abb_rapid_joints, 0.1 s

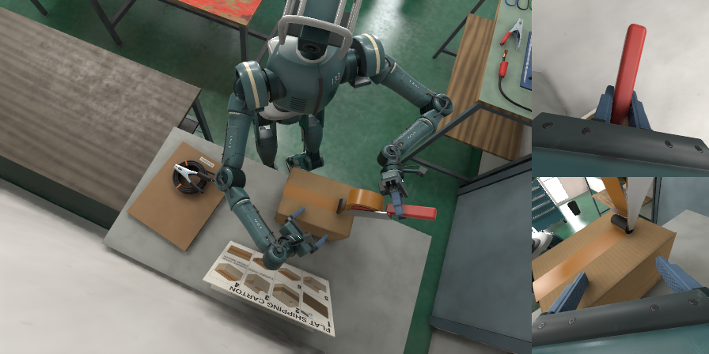R joints 68 29 -47 56 -63 102 -81, 535 -139 207, -32 81 -50, 93 36 -1, 108. L joints 76 43 -78 113 -21 -47 -34, 598 82 363, 91 -36 22, -39 -52 76, 22. Torso joints 421. Base. Camera 615 -367 1162, -29 12 -95, 31 95 3
T_ROB_R: MoveAbsJ [67.8,29.2,-46.8,55.6,-63.0,102.0,-80.8], vmax, fine, tool0;
T_ROB_R: g_MoveTo 108.3;
T_ROB_L: MoveAbsJ [75.7,43.3,-78.3,113.2,-20.9,-46.6,-34.4], vmax, fine, tool0;
T_ROB_L: g_MoveTo 21.8;
Set_torso [420.7];
Set_base [0.0,0.0,0.0];

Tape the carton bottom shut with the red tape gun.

T_ROB_R: MoveAbsJ [67.3,29.3,-47.0,56.1,-63.8,101.3,-81.8], vmax, fine, tool0;
T_ROB_L: MoveAbsJ [73.0,46.2,-75.9,107.5,-22.7,-39.0,-29.1], vmax, fine, tool0;
T_ROB_L: g_MoveTo 0.0;
Set_base [-0.1,-0.1,0.0];
